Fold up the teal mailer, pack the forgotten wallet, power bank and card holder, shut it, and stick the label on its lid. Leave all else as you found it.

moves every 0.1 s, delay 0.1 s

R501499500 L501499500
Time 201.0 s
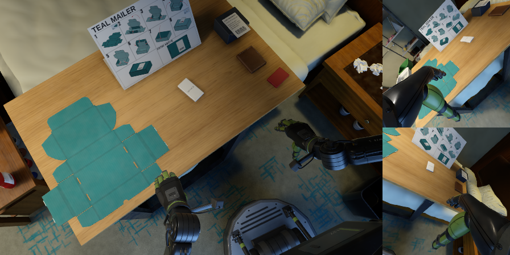C572 R584734311500600500459500591096t515488623i521606624m504606625r487607622l472604602e664655293 L488725269501600500541500409096t515512623i521394624m504394625r487393622l472396602e482719185

R501497500 L501496500
R501490500e500491500 L501490500e500491499
R501481500e500482500 L502481500e500482499
R501475500e500477499 L502475500e500478501
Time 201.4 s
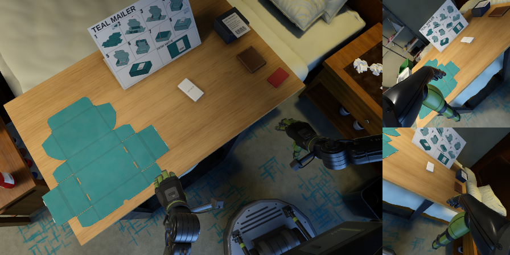C572 R584731311501600500459500591096t515488623i521606624m504606625r487607622l472604602e665654292 L488722269501600500541500409096t515512623i521394624m504394625r487393622l472396602e482718186

R502474500e501478499 L502473500e500479503
R501475500e501478499 L501475499e500479501
R501478499e499479500 L501478499e500479499
R501479499e499480500 L501479499e500479499
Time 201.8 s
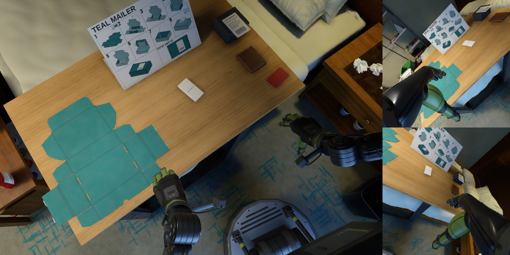C572 R583720312500600500459500591096t515488623i521606624m504606625r487607622l472604602e665644292 L488712269501600500541500409096t515512623i521394624m504394625r487393622l472396602e482709187

R502480499e500480500 L501478500e500479499
R502485500e498481501 L501484500e501481496
Re497487502 L502492500e501487494
R501498499
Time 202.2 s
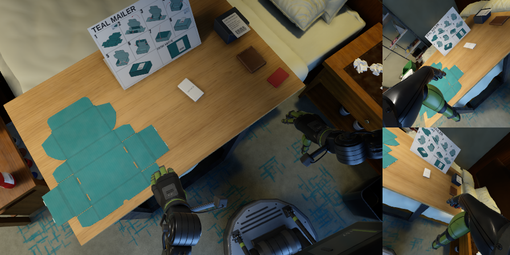C572 R584713311500600500459500591096t515488623i521606624m504606625r487607622l472604602e665635292 L488705269501600500541500409096t515512623i521394624m504394625r487393622l472396602e482700186

hold
hold
L501497499
hold
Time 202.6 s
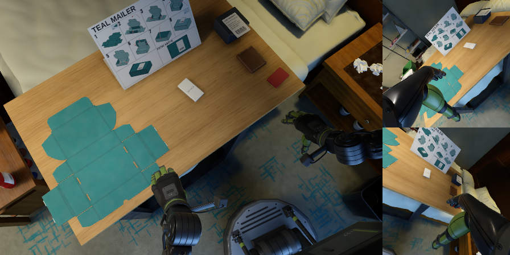C572 R584713311501600500459500591096t515488623i521606624m504606625r487607622l472604602e664634293 L488705269501600500541500409096t515512623i521394624m504394625r487393622l472396602e482699185

B501504501
B503512504
B506521507
B508529509
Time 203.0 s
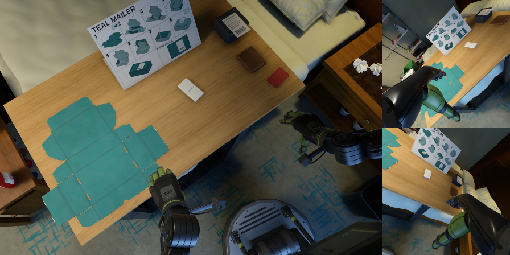C572 R581713311500600500459500591096t515488623i521606624m504606625r487607622l472604602e662634292 L485704267500600500541500409096t515512623i521394624m504394625r487393622l472396602e480699184

B510537511
B511543513
B512549515
B513554517
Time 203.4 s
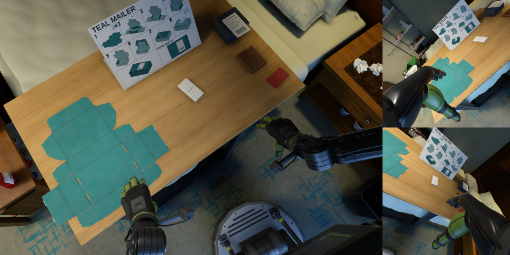C572 R559713306500600500455500589096t515488623i521606624m504606625r487607622l472604602e644634291 L465705260501600500544500410096t515512623i521394624m504394625r487393622l472396602e465699177

B514557518
B515560519
B516561519
B516562520
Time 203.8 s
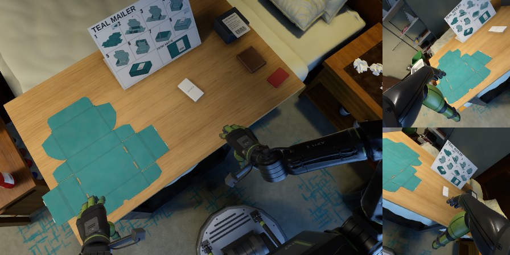C572 R528713298500600500451500587096t515488623i521606624m504606625r487607622l472604602e615634288 L437705246501600500549500413096t515512623i521394624m504394625r487393622l472396602e443699164

B515559519
B515558518
B514553516
B512549515
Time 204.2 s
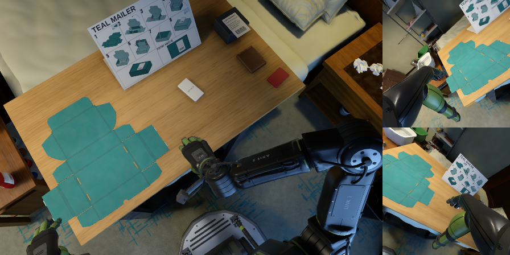C572 R497713289501600500446500584096t515488623i521606624m504606625r487607622l472604602e584634283 L409705232501600501554500416096t515512623i521394624m504394625r487393622l472396602e419699150

B511543514
B509536512
B507528509
B505520506
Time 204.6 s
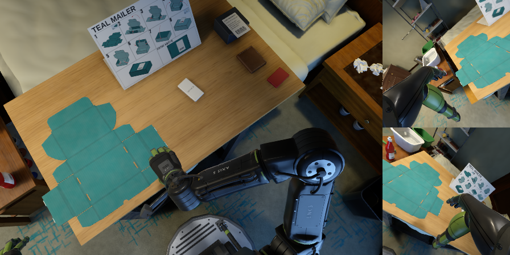C572 R476713281501600500443500582096t515488623i521606624m504606625r487607622l472604602e562634279 L390705220501600501557500418096t515512623i521394624m504394625r487393622l472396602e403699139

B503511503
hold
hold
hold
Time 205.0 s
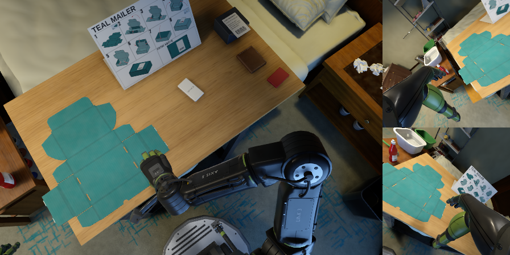C572 R472713279500600500442500581096t515488623i521606624m504606625r487607622l472604602e556634277 L387705218501600501558500419096t515512623i521394624m504394625r487393622l472396602e397699135

hold
hold
R493513516499500500500t500502501i500499500m500499500r500498500l500499501 L494514515499500499500t500491501i500509501m500509500r500510500l500507504
R488527534497500501500t500507502i500496501m500498500 L490527531499500498500t500489501i500512501m500512500r500512500l500509505
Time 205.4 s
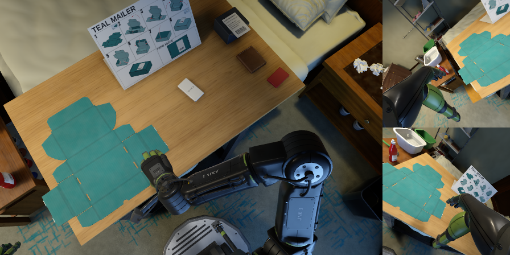C572 R472713279500600500442500581096t515488623i521606624m504606625r487607622l472604602e555634277 L386705218501600501558500419096t515512623i521395624m504394625r487393622l472396602e398699135

R485536543496500501500t500504501i500498501e490536533 L487534540498500498500t500487501i500514501m500512500r500512500l501509504
R485535543496500501500t500499500i500501500e490539532 L486534540498500498500t500496501i500501500m500501500
R485534541496500501500i500501500e491543530 L487534538498500498500t500483501i500508501m500504500r500505500l500504502
R485533539497500501500 L487534536498500498500t500496500i500501500m500501500
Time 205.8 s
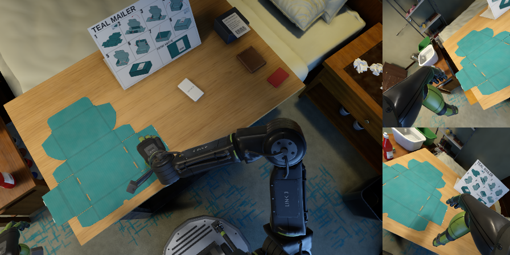C572 R465728297500600494442505581096t515491624i521604625m504605625r488605622l472603603e551647289 L380720235505600497558495419079t515499625i521407626m504405625r488407622l473406607e395705147

R485533538497500501500 L487534535t501482499i500510500m500507500l500502501
R485532539497499502500 L487532536499500499500t500505499i500500499m500504500r500501500
R485533540497500502500e488542515 L487533537498500498500t500493499i500504500m500504500
R485533540497500501500 L487533537498500498500t499509500i500496500m500501500
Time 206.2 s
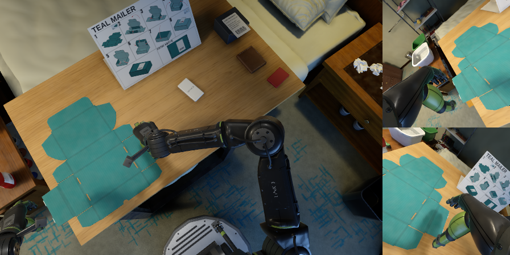C572 R458743314499599488441509580096t515490624i521604625m504605625r488605622l472603603e546663297 L374736250508599494557490419062t515489625i521414626m504411625r488410622l472408608e395712161

R485534540497500501500 L486533537499500499500
R486531536497500502500 L486532537499500499500m500499500
R492518522 L487532536499500498500
R498505508 L488531534499500498500
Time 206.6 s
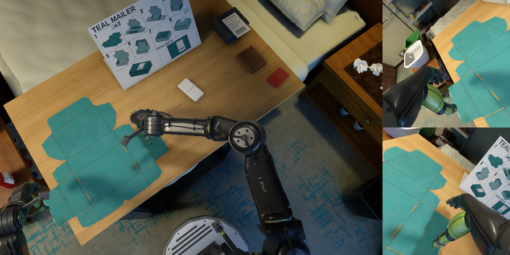C572 R451757329499599483441513580096t515490624i521604625m504605625r487605622l472603603e539680300 L368751266512599491557485419069t515495625i521411626m504411625r488410622l472408608e398717178

L493518521
hold
hold
L501498499
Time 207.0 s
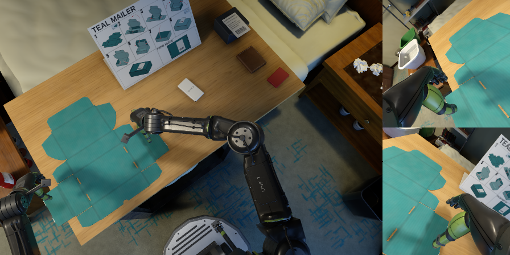C572 R451757330498599484441512580096t515490624i521604625m504605625r487605622l472603603e538682300 L365758273513599490557484419070t515495625i521410626m504411625r488410622l472408608e401718189

hold
hold
hold
L502497500
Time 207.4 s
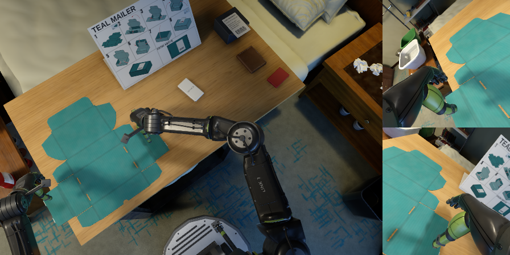C572 R451757330498599484441512580096t515490624i521604625m504605625r488605622l472603603e538682300 L365758274513599490557484419070t515495625i521410626m504411625r488410622l472408608e401718189

R502498499 L502497500
hold
hold
R501499500
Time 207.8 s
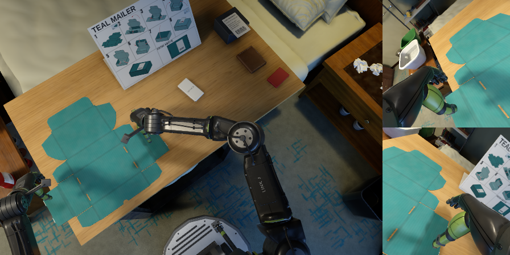C572 R451757330498599484441512580096t515490624i521604625m504605625r488605622l472603603e538682300 L365758274513599490557484419070t515495625i521410626m504411625r488410622l472408608e401718189

R502508498 L502508497
R503525495 L502524493
R503536495e493518500 L502535492
R502536497e490518499 L502534495
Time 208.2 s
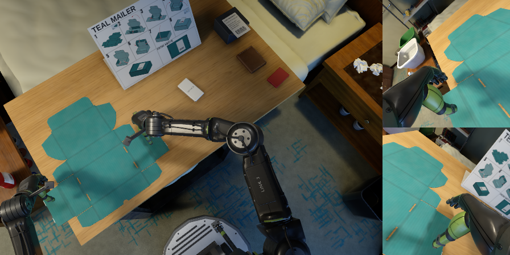C572 R452764329498599483441512580096t515490624i521604625m504605625r488605622l472603603e538685301 L366765272513599490557484419070t515495625i521410626m504411625r488410622l472408608e402720188

R501528498 L502527497
R502517499 L501516499
R508509496500500500500 L508509497
R520508490e517503505 L520503493
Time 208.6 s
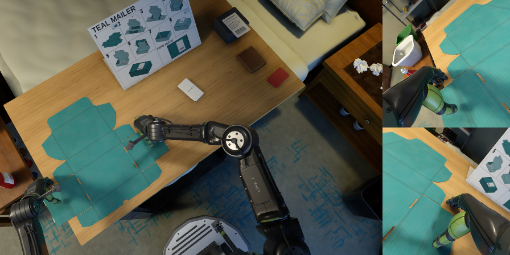C572 R451774329497599485441511580096t515490624i521604625m504604625r488605622l472603603e535690300 L366775271513599490557485419070t515495625i521410626m504411625r488410622l472408608e403725186

R529507487e526504508 L529503490e497507480
R532506486m498494502 L533502489
R532505486m497490503 L533502489m500502501
R531506487m497490503 L531503489i501501499
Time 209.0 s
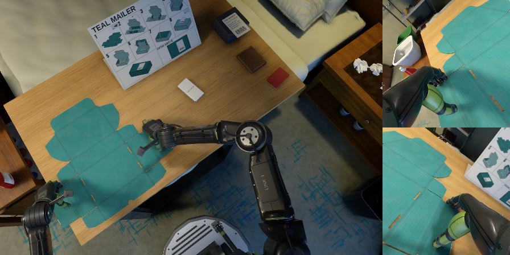C572 R461774324496599486440509580096t515490624i521604625m506611624r487605622l472603603e545690303 L377775267512599491557486419070t515495625i521410626m504410625r488410622l472408608e402727178

R530506488m497488503 L530503489499500499500
R529506489m497488503 L528503491
R529506490m498487502 L526502492498500499500i500501500m501502500
R529506491m498487502e523504501 L526502492
